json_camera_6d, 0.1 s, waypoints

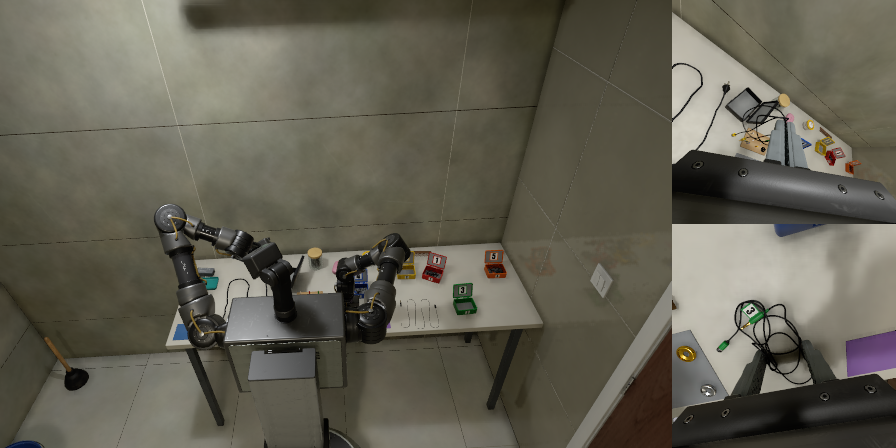R 49 423 1910, 4 79 61, 100 -5 0, 50. L -275 97 1719, 24 -2 97, 84 -50 -22, 2. Base. Camera 2318, -4 -79 -61
{"right": {"position": [0.049, 0.423, 1.910], "rotation": [-0.027, -0.608, 0.794, 0.999, -0.048, -0.002], "gripper": 0.050}, "left": {"position": [-0.275, 0.097, 1.719], "rotation": [-0.495, -0.863, 0.101, 0.836, -0.505, -0.217], "gripper": 0.002}, "base": [0.000, 0.000, 0.000]}

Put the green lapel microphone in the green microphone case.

{"right": {"position": [0.050, 0.423, 1.910], "rotation": [-0.027, -0.609, 0.793, 0.999, -0.051, -0.005], "gripper": 0.040}, "left": {"position": [-0.275, 0.097, 1.719], "rotation": [-0.492, -0.863, 0.113, 0.838, -0.504, -0.208], "gripper": 0.004}, "base": [0.000, 0.000, 0.000]}
